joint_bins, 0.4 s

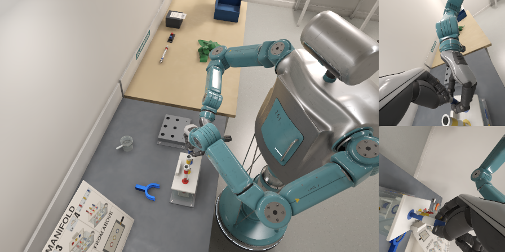R joints 48 50 -69 123 39 -30 -44, 452 -64 198, 78 21 -58, -24 97 4, 15, tips 15 32 125, 24 61 126, 6 62 125. L joints 68 12 -61 90 72 -75 -15, 455 -58 245, 0 0 -100, -15 99 0, 0, tips 15 -44 124, 21 -54 125, 4 -52 125. Torso joints 377. Base. Camera 670 478 1066, -22 -59 -77, -96 27 6

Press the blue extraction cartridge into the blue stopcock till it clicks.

121 134 131 138 121 126 133 72 128 124 128 127 132 128 128 131 128 127 161 145 137 151 117 104 106 128 142 128 128 117 128 128 117 128 128 128 128 128
